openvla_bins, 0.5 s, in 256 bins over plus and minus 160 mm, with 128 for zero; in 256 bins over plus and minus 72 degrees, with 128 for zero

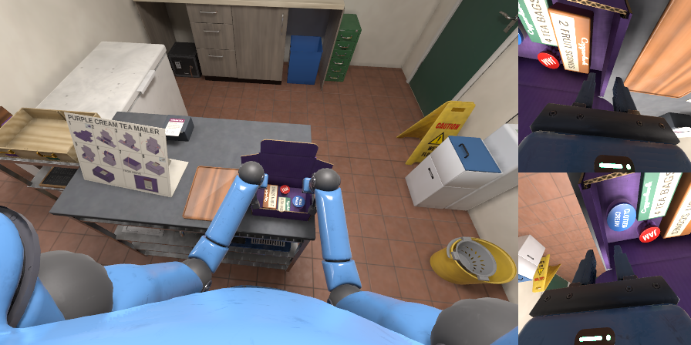R 205 69 851, 4 20 98, -99 -10 6, 34. L -13 49 864, 4 20 98, -99 -9 6, 34. Base. Camera 837, 0 -55 -84

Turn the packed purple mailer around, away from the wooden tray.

128 140 145 128 128 128 93 128 140 146 128 128 128 91 128 128 128
